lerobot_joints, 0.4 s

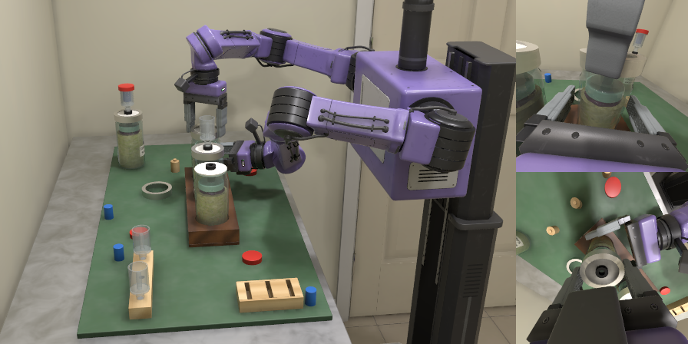R joints 97 48 97 103 -40 -124 -140, 492 -187 180, 1 1 -100, -86 51 0, 74. L joints 100 -15 56 95 -138 -100 -23, 494 -189 105, 94 -32 -11, -32 -95 0, 94. Torso joints 678. Base. Camera 584 1337 735, -13 -91 -40, -99 14 1
{"right_j1.pos": 96.9, "right_j2.pos": 48.4, "right_j3.pos": 96.9, "right_j4.pos": 103.1, "right_j5.pos": -39.5, "right_j6.pos": -124.0, "right_j7.pos": -140.2, "right_grip.pos": 79, "left_j1.pos": 100.3, "left_j2.pos": -15.4, "left_j3.pos": 55.9, "left_j4.pos": 95.5, "left_j5.pos": -138.2, "left_j6.pos": -100.2, "left_j7.pos": -22.5, "left_grip.pos": 100, "t1.pos": 678.2, "forward.pos": 0.0, "left.pos": 0.0, "turn_left.pos": 0.0}

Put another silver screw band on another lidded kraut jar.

{"right_j1.pos": 99.0, "right_j2.pos": 48.2, "right_j3.pos": 93.8, "right_j4.pos": 102.6, "right_j5.pos": -39.5, "right_j6.pos": -122.3, "right_j7.pos": -123.9, "right_grip.pos": 68, "left_j1.pos": 100.5, "left_j2.pos": -15.4, "left_j3.pos": 55.9, "left_j4.pos": 95.4, "left_j5.pos": -138.2, "left_j6.pos": -99.7, "left_j7.pos": -22.8, "left_grip.pos": 88, "t1.pos": 676.9, "forward.pos": 0.0, "left.pos": 0.0, "turn_left.pos": 0.0}
